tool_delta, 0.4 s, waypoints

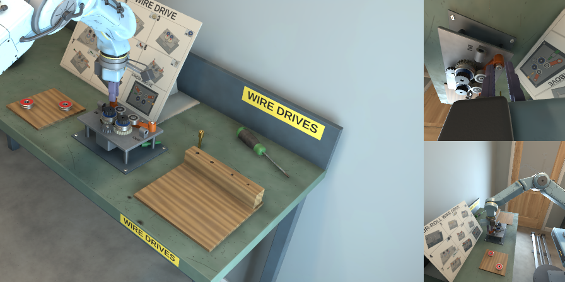R -165 617 996, 0 100 -2, 10 2 99, 18. Base. Camera 707, 8 59 81, 99 -14 0

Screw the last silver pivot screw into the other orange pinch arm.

R501501500500500500482
